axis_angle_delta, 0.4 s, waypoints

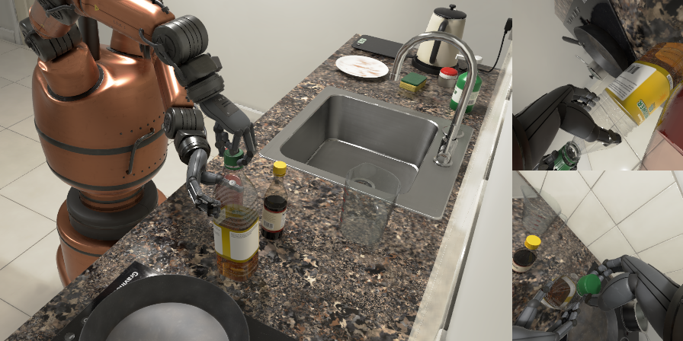R 662 -363 277, 0 0 -100, 100 -6 0, 29, tips 10 18 104, 21 60 105, 5 59 105, -8 34 51. L 652 -362 168, 98 -4 -17, 6 99 10, 66, tips 13 0 105, 17 -79 106, 3 -78 106, -10 -76 103. Camera 1019 -1023 780, -35 74 -58, 88 47 7

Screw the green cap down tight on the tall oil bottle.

right position: 0.0 0.0 0.1; rotation: 0.00 0.00 -1.00 44.2; gripper: 1.4; thumb: 0.7 2.8 -0.9; index: -0.3 -1.5 -0.4; middle: 0.0 -1.3 -0.4; ring: 0.0 0.0 -0.3
left position: 0.0 0.0 -0.1; rotation: 0.11 0.99 -0.09 0.2; gripper: 5.1; thumb: 0.2 -2.6 -0.1; index: 0.0 1.4 0.0; middle: 0.1 0.7 -0.1; ring: 0.0 0.4 -0.1
